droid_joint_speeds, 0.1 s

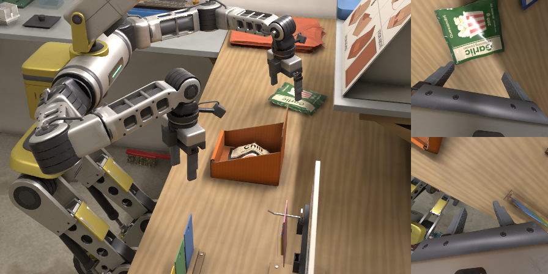R joints 126 67 -105 115 -70 101 2, 365 -295 155, 0 0 -100, 71 -71 0, 60. L joints 93 41 -84 77 -99 97 78, 552 277 83, 12 12 -99, 69 -73 -1, 108. Torso joints 256. Base. Camera 631 -1392 950, -16 83 -53, 98 20 1

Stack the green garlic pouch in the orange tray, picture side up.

[0.00, 0.00, 0.00, 0.00, 0.00, 0.00, -0.01, 0.46, -0.05, -0.17, -0.02, -0.75, -0.09, 0.05, 0.63, 0.02, 0.000, 0.000, 0.000, 0.00]
